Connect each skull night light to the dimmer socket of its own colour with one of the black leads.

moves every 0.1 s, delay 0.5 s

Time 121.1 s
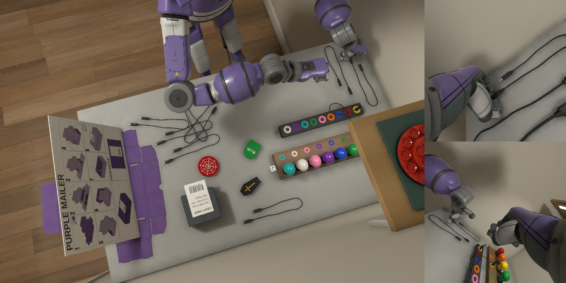C576 R592742365551585493584452527000t535565602i520542563m506540564r490538559e477729344 L645797413500600499402500478009t518470606i518436607m507456574r490460566e599750481

Lt500501499i500501499
Lt501497497i501503497m500500498r500500498
Lt501493496i501506496m500500497r500500497
Lt501492496i501507497
Lt500494498i501505498m500500497r500500497
Lt500498500i500502500m500500497r500500497
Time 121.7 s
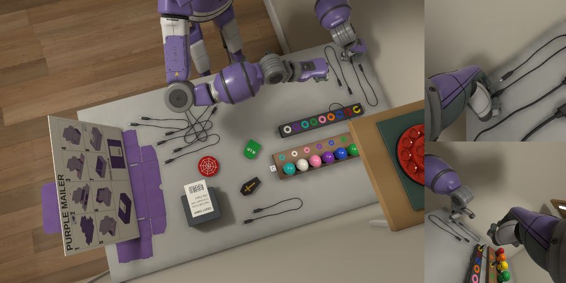C576 R592742365551585493584452527000t535565602i520542563m506540564r490538559e477729344 L645797413500600499402500478002t518466607i518443608m507456574r490460566e599750481

Lm500500497
Lr500499498
hold
R500500499 L500498500
R499499499 L499493500
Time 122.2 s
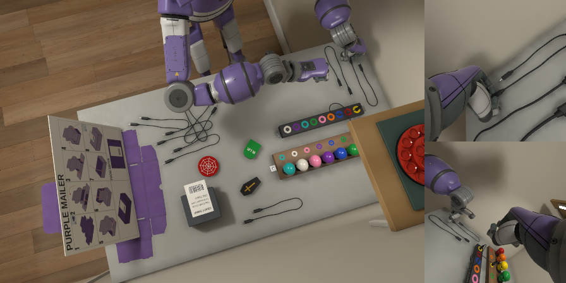C576 R592742365551585493584452527000t535565602i520542563m506540564r490538559e477729344 L645797413500600499402500478000t518465605i519443607m507456570r490460562e599750481

R498498499 L499484500t500496499i501504499m500500501r500500501
R497497498500501500500 L497475499
R496497497501501500500 L495467498500502500500t500496498i501505498m499500500
R495497497501501500500 L494463497499506499500t501495498i501506497m500500499r500500499
R495496497501501500500 L493462495499510498500t501494497m500500498
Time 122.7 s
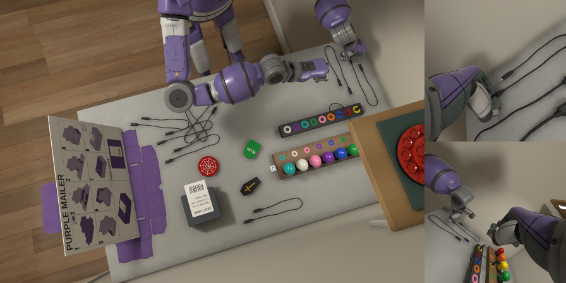C576 R592742365551586493584452527000t535565602i520542563m506540564r490538559e477729344 L645796413500600500402500478000t518465606i519443607m507456568r490459560e600750481

R495496497 L492463494499512499500t501493497i501507496m500500498r500499498e513488506
R495496497500501500500 L492465493499513499500i501508496m500500498
R495495497500502500500 L493466492498514498500t500492496i501508495m500499498r500499498
R495496497 L492466491498514498500
R495496497501501500500 L493466491498514499500t501490495i502509494m500499498r500500498
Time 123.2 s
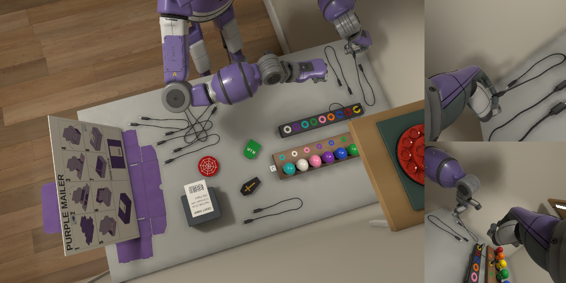C576 R590740363551586493584452525000t535565602i520542563m506540564r490538559e475728343 L642779411502600498401502486000t518465606i519444608m507456568r490459560e603747482

R496496497 L493467490498515499500
R496496497 L493467489498515498500
R495496498500501500500 L493468489498515498500
R495496497 L493470489498515498500e512487497
R495496497501501501500 L493469488497516498500
